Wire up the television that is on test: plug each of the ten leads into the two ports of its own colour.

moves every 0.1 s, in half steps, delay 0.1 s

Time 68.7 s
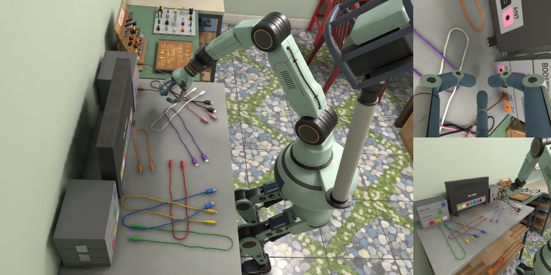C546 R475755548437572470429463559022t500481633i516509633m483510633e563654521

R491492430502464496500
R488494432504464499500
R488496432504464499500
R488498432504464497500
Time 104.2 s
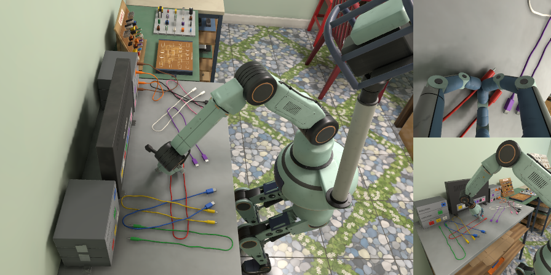C546 R486775477498585553586474545003t500489632i507504630m493506633e547666470

R500468500
R500462500
R500460500
R500462500
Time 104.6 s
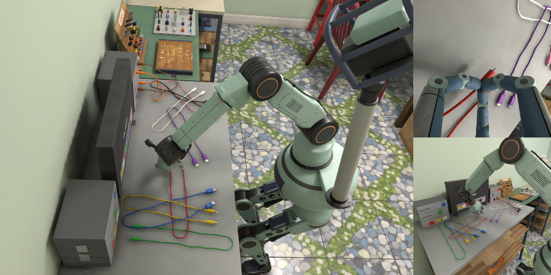C546 R486767477498585553586474545003t500489632i507504630m493506633e551662472

R500476500
hold
R500500500500500498500
R500500500
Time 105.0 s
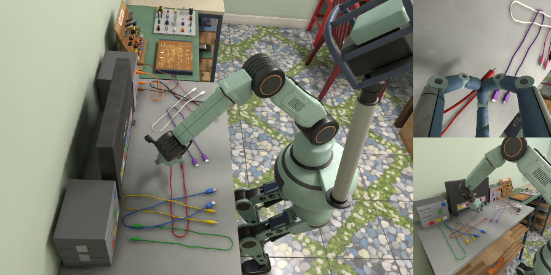C546 R486764477499585553585473545003t500489632i507504630m493506633e552661472

hold
R498498500500498502500t500503498i498499499m504496496
R498486500503486506500t500505497i496498498m507495494
R498472500507474511500t500506496i495497497
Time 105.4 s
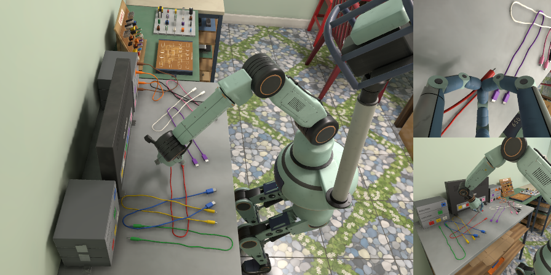C546 R486763477495584554584475548002t500490632i506504630m493506633e553659472

R496470499508468513500m508494493
R494476499509466511500
R492482499507466511500
R492484499507466511500
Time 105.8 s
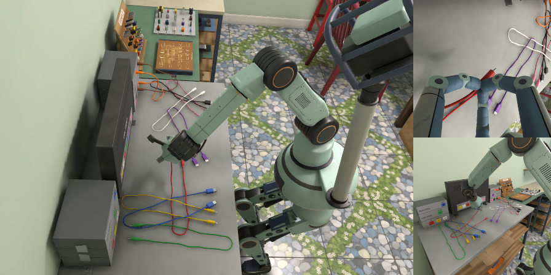C546 R484757477473580554572478566001t500490632i506503630m493506633e560653473

R492486499507466509500
R490488497505466507500
R488490498505466507500
R488490498505466507500
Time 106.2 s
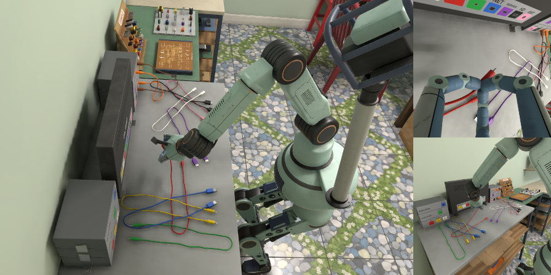C546 R481754476455575549553479582001t500490632i506503630m493506633e565648476

R488492498503466506500
R488492498503464506500
R486492498505464505500
R484494498504466502500
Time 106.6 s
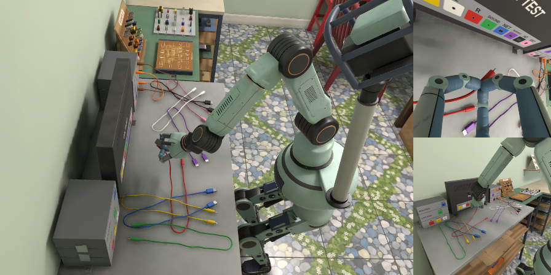C546 R478752475439571536528477593001t500490632i506503630m493506633e569645479

R484496498504466502500
R482496500504464502500
R480498497504464501500
R478500499504464499500
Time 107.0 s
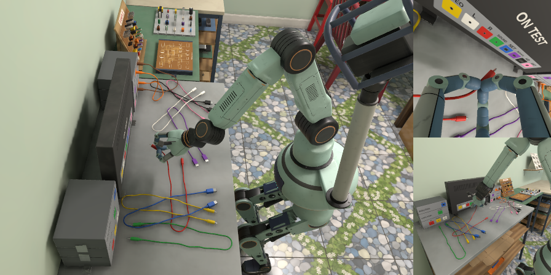C546 R473751474431569520502474597001t500490632i506503630m493506633e571644482

R474502499506464499500
R472506498506464497500
R466514498507466495500
R460522497509468495500
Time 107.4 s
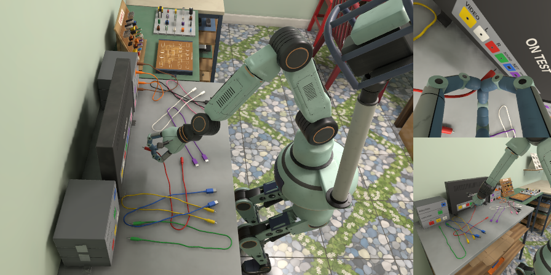C546 R467754473429570505476469592001t500490632i506503630m493506633e568645485

R454532498509470493500
R454538500507474493500
R470526500504486497500t500506496m509494493
Rt500507495i495498496m510493492
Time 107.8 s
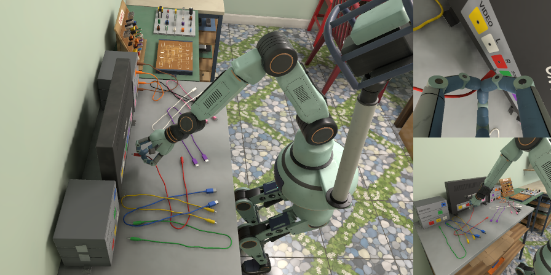C546 R459760473432573499462466586001t500490632i506503630m493506633e560651485

R500498498500500500500t500506496i496498497m509493493
R500498500i496498498m508494494
hold
hold
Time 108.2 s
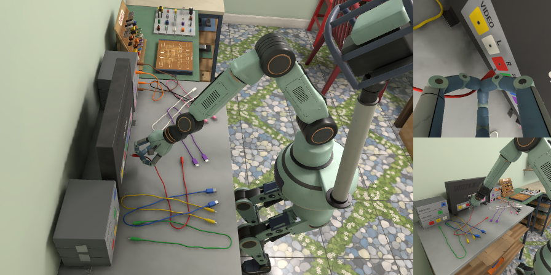C546 R459760473432573499461466586001t500490632i506502630m493506633e560651485

R488500498498502498500
R478504499498506498500
R480506501
R488506502
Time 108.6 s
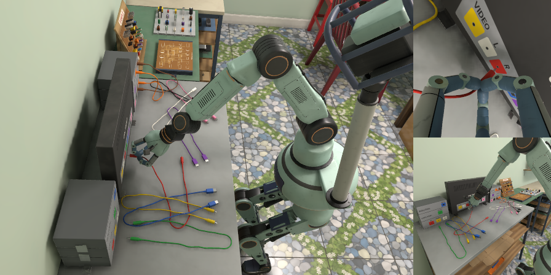C546 R456760473433574500463467587001t500490632i506502630m493506633e558653485

R493506505
R495504505
R494500501500500502500
R492496499499500504500
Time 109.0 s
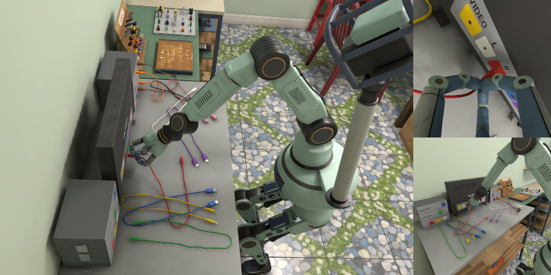C546 R454761474432573500464467587001t500490632i506502630m493506633e556654485

R492492497499500508500
R491490495501500510500t500507496i495498497m509493492
R493492495t500508495i494497496m511493491
R494496497500500502500t500509494i493497495m512492490
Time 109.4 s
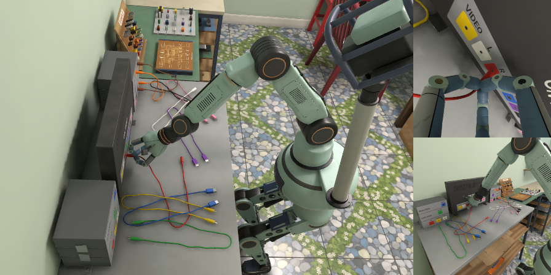C546 R453760473429570500465465587001t500490633i505502630m492505633e557654484

hold
hold
R492500503501500506500t500510493i491496493m514491488
R488500502500500514500t500513490i488494489m518489484
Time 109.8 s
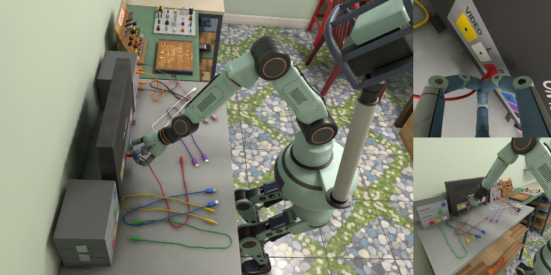C546 R453760473428569500466464587001t500490633i505502630m492505633e556654484

R482500500498500514500t500514490i487493489m518489483
R478500497499500510500
R478500499
R474498499
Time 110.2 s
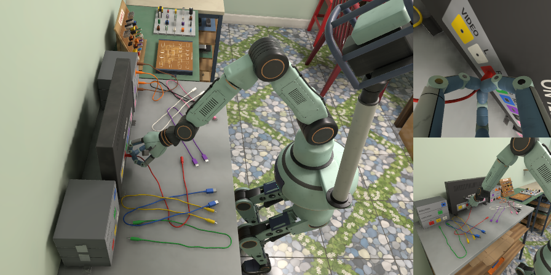C546 R452760473423564500468462587001t500490632i504502629m491505633e555655484

R474500499
hold
hold
R486500498t500511493i492496494m516491488
R496498498t500509495i495497497m513493491
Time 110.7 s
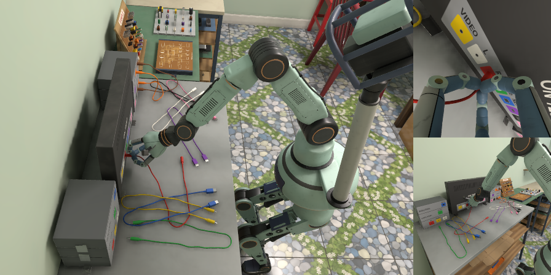C546 R452760473423564500468462587001t500490632i504502629m491505633e555655484

R502500498t500507496i497498498m511494493
R504500499t500506496i498499499m510494494
R504500499t500502497i501501499m505496495
R506500499t500496499i507504502m498500498
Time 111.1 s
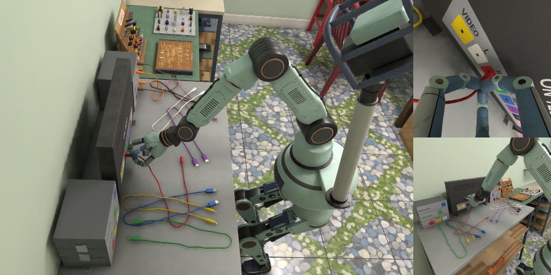C546 R452760473423564500469462587001t500490633i505503630m492506634e556654484

Rt500491500i511506503m492503499
R506498499t500491501i510506503m491504500
R508498501
R508496501
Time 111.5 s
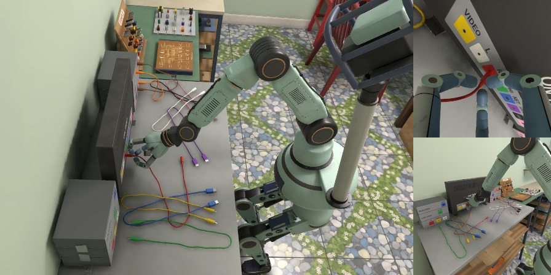C546 R454760473423564500469462587020t500481633i515509633m484509633e557654484

R510490501
R514482500500498500500t500497500i503502500m497501500
R527470495503490494500
R539462491507482489500
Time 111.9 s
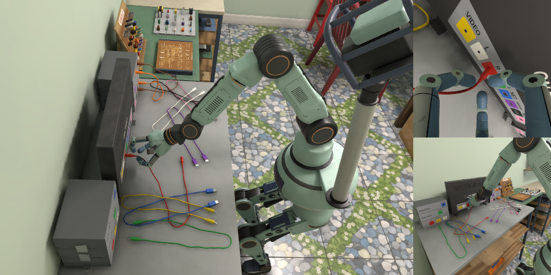C546 R458755473424565498465462586026t500479633i518510633m482510633e561650485

R546464484510476485500
R549474476510470481500
R548482474508470481500
R546490474511470479500
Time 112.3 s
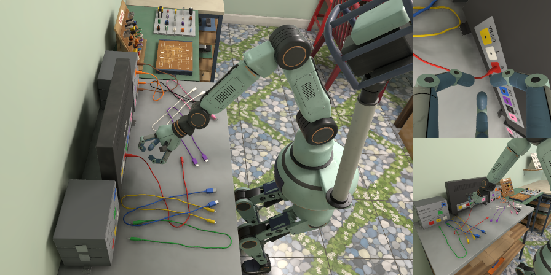C546 R469750468434574489444461573028t500478633i519511633m481511633e571643487

R546494472511468479500
R546496470511470479500
R542498469510470481500
R542502469510468481500
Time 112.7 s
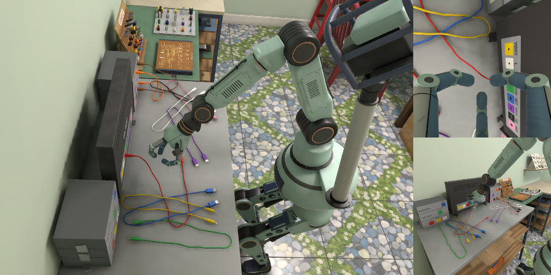C546 R481749461451585481421466552028t500478633i519511633m481511633e576641487

R540502471510470481500
R538502471512470481500
R538504471512470481500
R538506473510468481500
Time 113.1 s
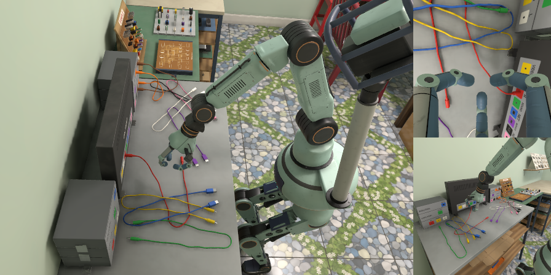C546 R489750455465592480409473532028t500478633i519511633m481511633e577640486

R538506473510468481500
R536508472512470481500
R534508472512470481500
R536508472511470479500
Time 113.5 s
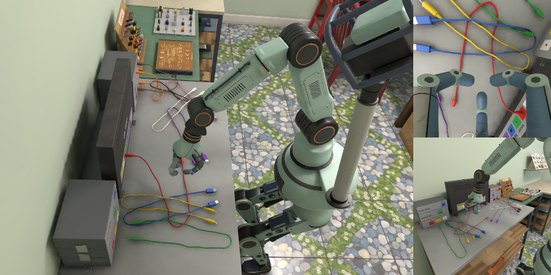C546 R498751449483597483401484507028t500478633i519511633m481511633e575642484

R534508474510470481500
R534510474512470481500
R534512474512470481500
R532510474512470481500
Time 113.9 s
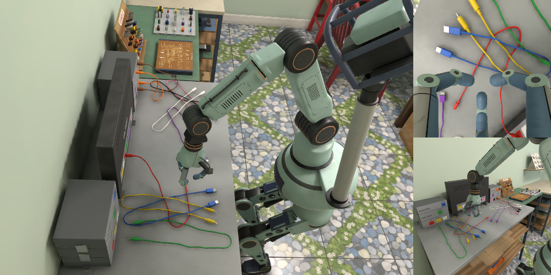C546 R506753444500599490401499483028t500478633i519511633m481511633e571644480

R531512476512470481500
R531512478514470482500
R531514478514472482500
R531516478515472480500
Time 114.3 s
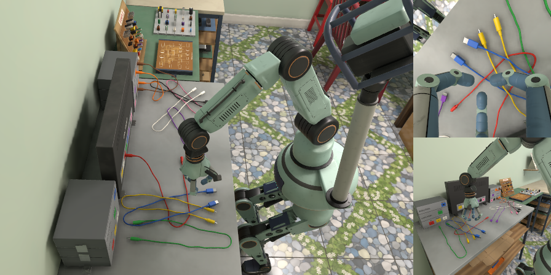C546 R513756439515599502409515462028t500478633i519511633m481511633e567648474

R529518477515472480500
R529518479515472480500
R526522483515472480500
R524526485517474480500
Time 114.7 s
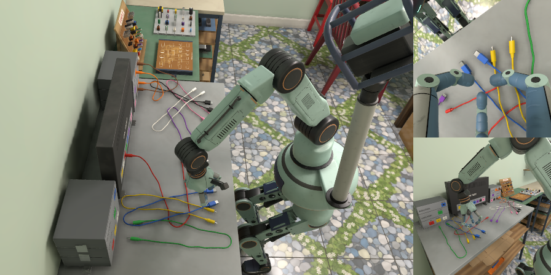C546 R520760435528594518422533446028t500478633i519511633m481511633e561654466

R522532489519476478500
R517534494519480478500
R508524497512488487500
hold
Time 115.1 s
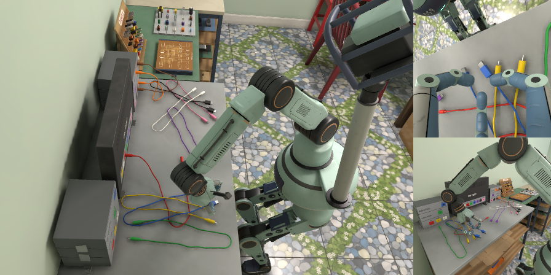C546 R523766434536587534436550441028t500478633i519511633m481511633e556663458

hold
hold
R511514507500498500500m501500500
R522526515500494498500
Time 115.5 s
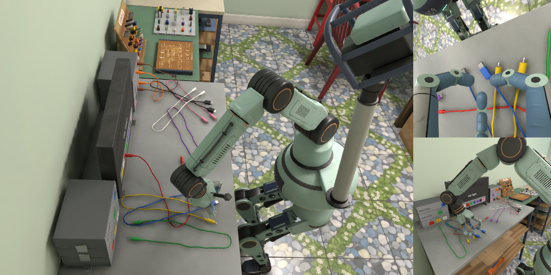C546 R524767435536587535437550441028t500478633i519511633m481511633e556663458

R526530517500494500500t500501500
R524530517500496500500
R517528510
R507526505500498500500
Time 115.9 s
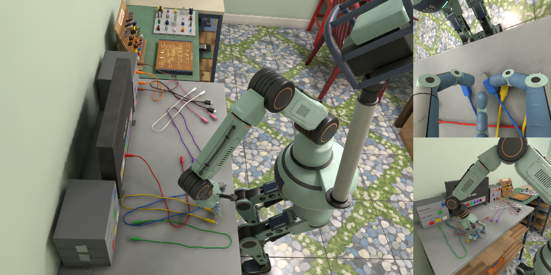C546 R529774438535586536439550439027t500479633i519511633m481511633e556662458

R502520502
R502514500
hold
R500502500
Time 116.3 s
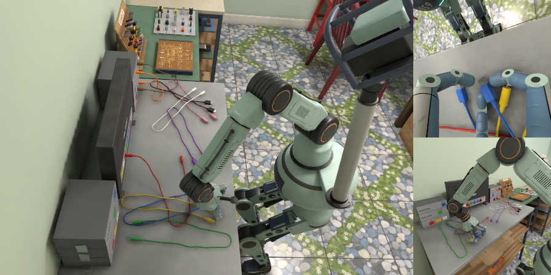C546 R530777438535587536439550438027t500479633i519510632m481510633e555664457

Rm500501500
Ri499501501
hold
R496502499
R494502499t500505500i495498500m504498500
